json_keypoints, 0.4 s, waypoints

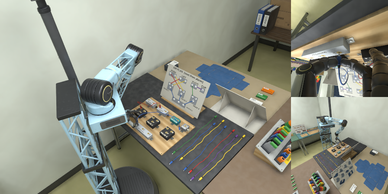R 284 253 68, 67 -12 -74, 18 98 0, 6, tips 0 -16 158, 30 98 175, 0 12 160, -30 95 176. Camera 100 -960 1393, 17 74 -66, 94 -32 -11
{"arm": {"points": [203.6, 267.6, 155.9, 281.3, 240.5, 67.7, 285.8, 265.6, 67.7], "thumb": [0.0, -16.4, 157.5], "index": [30.3, 97.7, 175.5], "middle": [0.0, 12.4, 160.2], "ring": [-30.3, 94.9, 175.9]}}

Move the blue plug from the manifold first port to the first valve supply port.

{"arm": {"points": [209.2, 264.6, 197.8, 288.8, 239.3, 111.0, 292.3, 259.0, 110.8], "thumb": [0.0, -4.9, 150.9], "index": [30.3, 97.3, 175.7], "middle": [0.0, -6.6, 148.2], "ring": [-30.3, 94.5, 176.1]}}
